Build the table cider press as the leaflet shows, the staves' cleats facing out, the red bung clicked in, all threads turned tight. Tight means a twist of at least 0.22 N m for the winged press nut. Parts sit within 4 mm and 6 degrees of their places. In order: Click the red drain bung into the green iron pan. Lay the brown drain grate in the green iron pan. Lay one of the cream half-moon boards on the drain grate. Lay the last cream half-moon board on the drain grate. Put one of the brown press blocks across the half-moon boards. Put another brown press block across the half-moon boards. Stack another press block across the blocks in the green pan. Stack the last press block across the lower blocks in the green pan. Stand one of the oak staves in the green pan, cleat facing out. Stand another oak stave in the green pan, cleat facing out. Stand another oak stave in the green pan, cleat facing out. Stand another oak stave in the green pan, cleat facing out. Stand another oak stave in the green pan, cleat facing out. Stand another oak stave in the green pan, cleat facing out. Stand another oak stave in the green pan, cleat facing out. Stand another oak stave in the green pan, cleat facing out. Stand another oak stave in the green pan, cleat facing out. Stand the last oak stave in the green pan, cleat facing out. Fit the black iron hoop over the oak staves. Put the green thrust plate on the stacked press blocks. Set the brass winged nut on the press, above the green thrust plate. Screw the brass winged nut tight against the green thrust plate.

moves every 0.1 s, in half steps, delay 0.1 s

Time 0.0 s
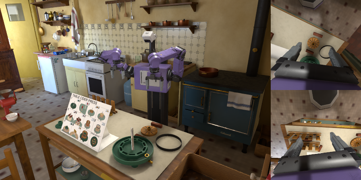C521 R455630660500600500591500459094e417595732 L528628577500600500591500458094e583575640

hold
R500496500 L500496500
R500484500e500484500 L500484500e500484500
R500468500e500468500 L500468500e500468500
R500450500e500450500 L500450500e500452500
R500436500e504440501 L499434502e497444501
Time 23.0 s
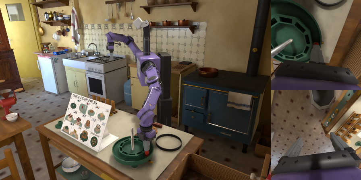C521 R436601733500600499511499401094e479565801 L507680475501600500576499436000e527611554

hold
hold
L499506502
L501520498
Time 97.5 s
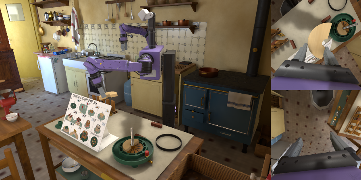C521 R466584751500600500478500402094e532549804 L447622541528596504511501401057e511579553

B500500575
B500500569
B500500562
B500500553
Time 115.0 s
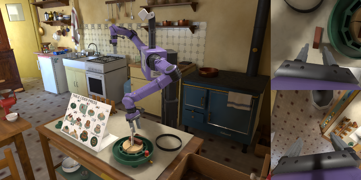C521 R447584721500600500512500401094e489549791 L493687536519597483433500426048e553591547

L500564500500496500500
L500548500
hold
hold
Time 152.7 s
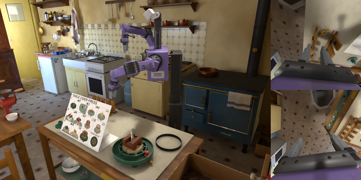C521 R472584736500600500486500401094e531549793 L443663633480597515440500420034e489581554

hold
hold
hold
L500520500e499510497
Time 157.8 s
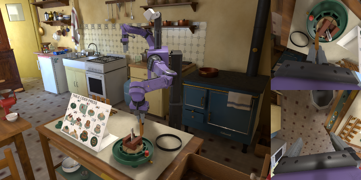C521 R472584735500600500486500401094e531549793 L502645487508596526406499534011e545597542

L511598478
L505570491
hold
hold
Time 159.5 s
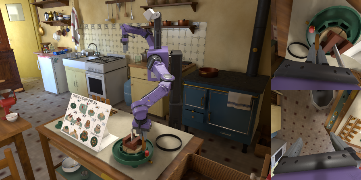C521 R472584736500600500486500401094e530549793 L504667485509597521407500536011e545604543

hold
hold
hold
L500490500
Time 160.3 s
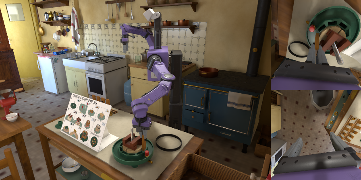C521 R472584735500600500486500401094e531549793 L504664485508597521407500536011e546603543

Le502500501
hold
L500498500
hold
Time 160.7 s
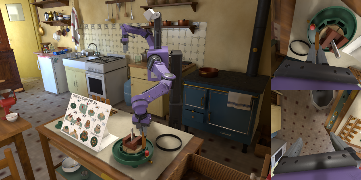C521 R472584736500600500486500401094e531549793 L504660485508597521407500536011e546602543

hold
L499520502
L500540500
L500550500
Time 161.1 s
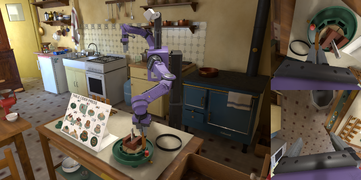C521 R472584736500600500486500401094e531549793 L504662485509597521407500536011e546603543

L501546498
L500530500
L502516501500500500500
hold
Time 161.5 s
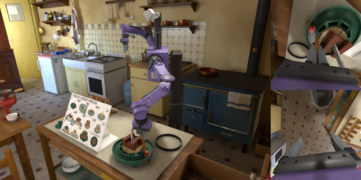C521 R472584736500600500486500401094e530549793 L504667485509597521407500536011e545604543

hold
L500506500
hold
L500504500
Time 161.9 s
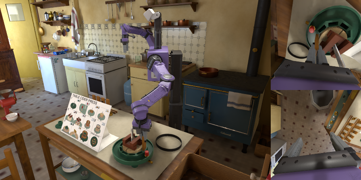C521 R472584736500600500486500401094e531549793 L504667485509597521407500536011e545604543

L500502500
L500500500502500501511
hold
hold
hold
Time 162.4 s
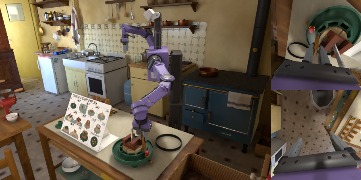C521 R472584735500600500486500401094e531549793 L504668485508597522407500536022e545604543

hold
hold
hold
hold
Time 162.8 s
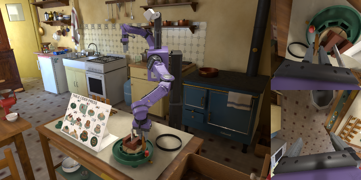C521 R472584736500600500486500401094e531549793 L504667485508597522407500536022e545604543

hold
hold
hold
hold
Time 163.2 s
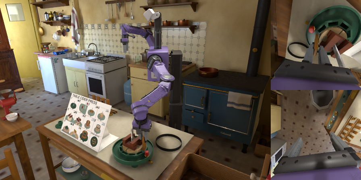C521 R472584735500600500486500401094e531549793 L504667485508597522407500536022e545604543

hold
hold
L500466500
L499432502500500500512
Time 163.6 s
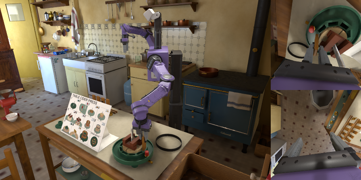C521 R472584735500600500486500401094e531549793 L504667485508597522407500536022e545604543

L496396505498498499500
L491384516498496499500
L471400547497486501500e534474504
L449430585496476501500
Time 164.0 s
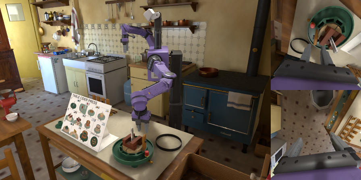C521 R472584735500600500486500401094e530549793 L502650487508597521406500534034e548598543

L428462616496468501500
L418486634494462500500
L414498643495460503500
L413504645495458503500
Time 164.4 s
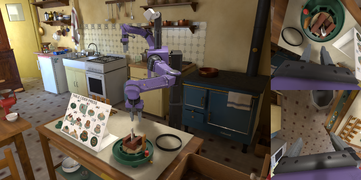C521 R472584735500600500486500401094e530549793 L491646506504598518401501517034e556597545

L413506645495460503500
L413506645496460501500e496494499
L410508646496460501500e483492493
L410510646494458500500
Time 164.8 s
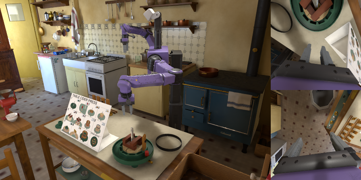C521 R472584735500600500486500401094e530549793 L477647528499599515400500495034e557595545

L412514647494458500500
L413518645494458500500
L414524643494460498500
L416530643494460498500
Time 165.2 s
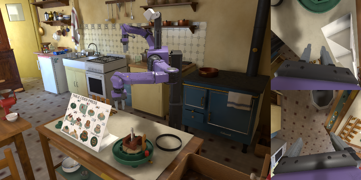C521 R472584735500600500486500401094e530549793 L465649547497599511403500475034e552593543

L416534643494460498500
L416534641494460498500
L416534641494460498500
L416534641494460498500
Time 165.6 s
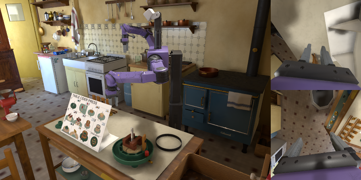C521 R472584735500600500486500401094e530549793 L452654569497600506411500455034e535591540

L416534641494460498500
L416534641494460498500
L416534641495460496500
L417534638497462497500
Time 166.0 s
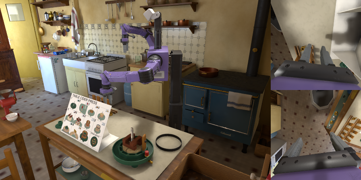C521 R472584735500600500486500401094e530549793 L439659591498600502422500437034e512591543

L426530624497466497500
L439524602496470499500
L460514569
hold
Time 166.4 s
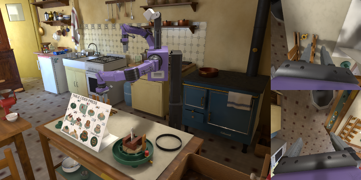C521 R472584736500600500486500401094e531549793 L428664610500600500435500424034e489591553

hold
hold
hold
hold
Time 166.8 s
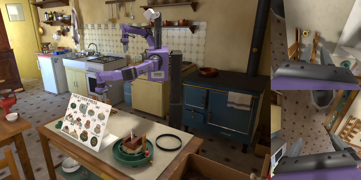C521 R472584735500600500486500401094e530549793 L426664613500600500438500422034e485591557

L498520499
L498538499500498500500e497516503
L500554500e494524506
L500556500
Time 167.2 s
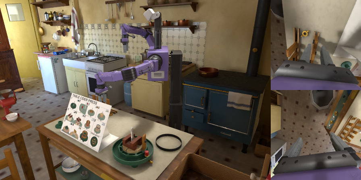C521 R472584736500600500486500401094e530549793 L426667613500600500438500422034e485592557

L500556500
L500552500
L500538500
hold
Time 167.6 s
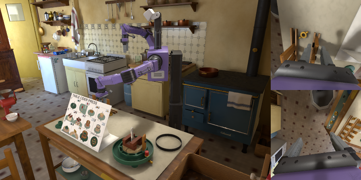C521 R472584735500600500486500401094e531549793 L425677613500600500438500421034e483596558

L500508500
hold
hold
L500500500500500500466
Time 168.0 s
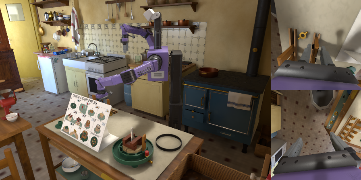C521 R472584735500600500486500401094e531549793 L425678613500600500438500421034e483596558

hold
hold
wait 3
L501466498
L504434493
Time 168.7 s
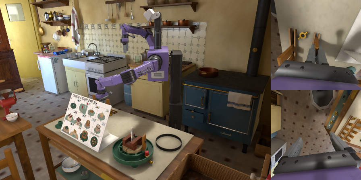C521 R472584735500600500486500401094e531549793 L425678613500600500438500421011e483596558

L520412471
L542412440
L565434407
L581458383
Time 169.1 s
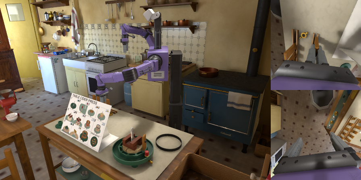C521 R472584736500600500486500401094e531549793 L429666608499600500438500421011e492591551

L591476369
L595484364
L595486364501502498500
L595486364e653500472
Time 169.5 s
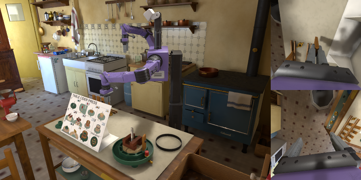C521 R472584735500600500486500401094e530549793 L442661588499600500438500421011e515591542

L595488364e649496486
L595488362
L596488360
L596486360
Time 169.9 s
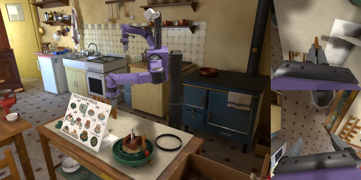C521 R472584735500600500486500401094e530549793 L455659569499600501438500422011e533591540

L595486362
L595486362
L595486364
L595486362
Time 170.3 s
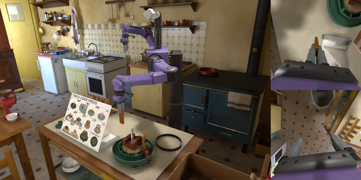C521 R472584735500600500486500401094e530549793 L469657548499600501438500422011e553591544

L595486364
L593486363498502499500e552512527
L593486363e543516524
L589490369e528520517
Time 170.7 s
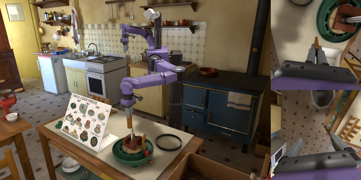C521 R472584735500600500486500401094e531549793 L486655523500600500437500422011e566593550

L576514392
L555540423
L533542456
hold
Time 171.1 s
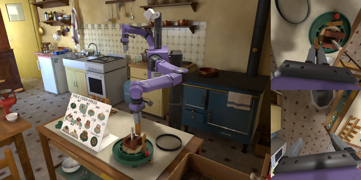C521 R472584735500600500486500401094e531549793 L497656508499600500437500422011e569596551

L504512495
hold
hold
L500500500
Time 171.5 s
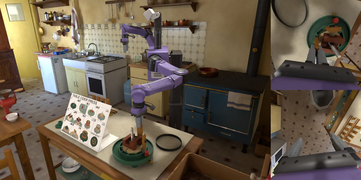C521 R472584735500600500486500401094e530549793 L498660505500600500437499423011e569597551

L498506499
L498518499
L499532502
L499540502
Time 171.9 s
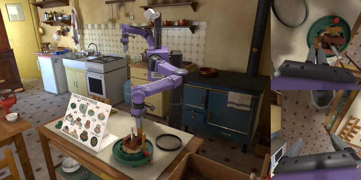C521 R472584735500600500486500401094e530549793 L498662505500600500437500422011e568598551

L499540502
L500534500
L500524500e497516501
hold
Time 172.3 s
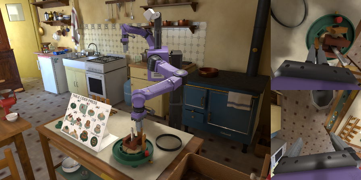C521 R472584735500600500486500401094e530549793 L498668505500600500437500422011e568600551

hold
hold
hold
L500500500502500501511
hold
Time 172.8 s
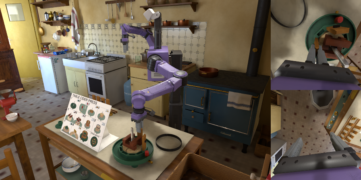C521 R472584735500600500486500401094e530549793 L498668505500600500437499423011e568601551

hold
hold
hold
hold
L499466502
